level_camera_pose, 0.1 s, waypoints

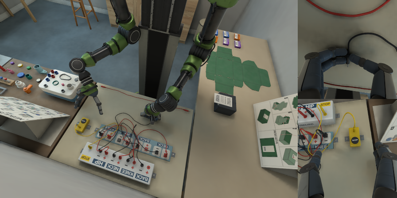R -296 706 356, -15 80 -58, -96 2 28, 126, tips 0 -75 145, 12 74 147, -12 74 147. L 60 813 352, 0 100 0, -99 0 10, 4, tips 0 12 126, 12 -9 128, -12 -9 129. Base. Camera 810, 5 85 52, 100 -6 0
R426677339485580442404502528126t500500500i500500500m500500500 L515703338500600500401500510004t500500500i500500500m500500500 B500500500

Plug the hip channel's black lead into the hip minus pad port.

R426676339485581443404502528126i500500499 L515703338500600500401500511001t500498500i500501500m500502500
